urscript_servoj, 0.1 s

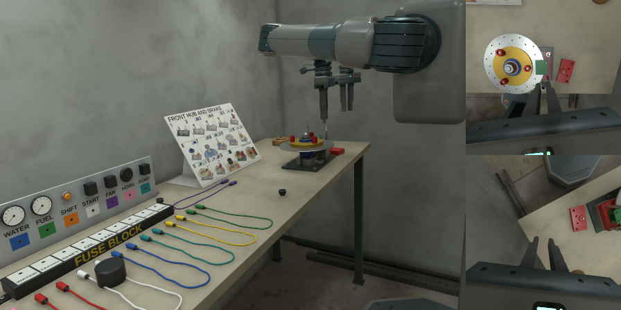R joints 103 71 -103 109 -87 88 -118, 529 -462 183, 0 0 -100, 42 91 0, 26. L joints 100 -10 -98 84 -79 82 -69, 504 -203 187, -1 1 -100, 32 -95 -1, 14. Torso joints 709. Base. Camera -202 1033 394, 70 -67 -24, -71 -70 -9
servoj([1.7940, 1.2424, -1.7936, 1.8961, -1.5104, 1.5368, -2.0594]) # right
rq_move(204) # right
servoj([1.7389, -0.1732, -1.7047, 1.4590, -1.3815, 1.4350, -1.2075]) # left
rq_move(227) # left
set_torso([0.709])
set_base([0.000, 0.000, 0.0000])

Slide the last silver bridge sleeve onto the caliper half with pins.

servoj([1.7941, 1.2414, -1.7934, 1.8967, -1.5099, 1.5371, -2.0578]) # right
servoj([1.7284, -0.2090, -1.7073, 1.4123, -1.3914, 1.4283, -1.2169]) # left
rq_move(255) # left
set_base([0.000, 0.000, -0.0004])
